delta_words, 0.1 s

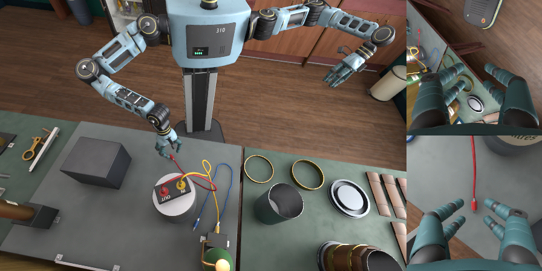R -117 751 385, 11 98 -16, -82 0 -58, 34, tips 18 -25 131, 19 25 131, -19 25 131, -19 -25 131. L 612 558 659, -46 86 -20, 75 50 43, 34, tips 18 25 131, 19 -25 131, -19 -25 131, -19 25 131. Base. Camera 846, 4 85 53, 100 -4 0

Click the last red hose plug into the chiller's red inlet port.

R right 2 down 14 near 2 close 4t500502499i500496499m500496499r500504499 L right 0 open 1i500499500m500500500r500501500 B500500500
